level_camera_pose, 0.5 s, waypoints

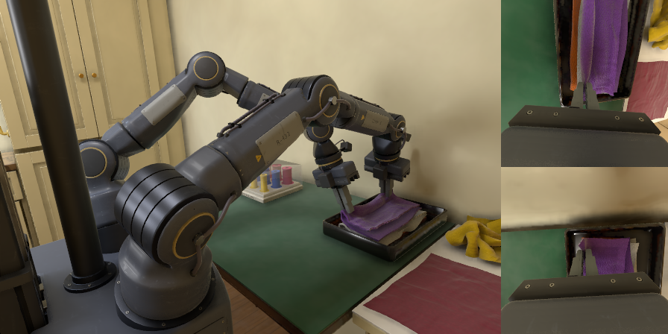R 382 342 866, 18 93 32, 65 13 -75, 5. L 234 339 758, 31 94 -14, 54 -30 -79, 4. Base. Camera 412, -2 27 96, 100 7 0
R595585466518593532565513425005 L558585439531594486554470421004 B500500500

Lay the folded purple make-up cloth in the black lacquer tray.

R595586467517593532565514425005 L558585440531594486554471421004
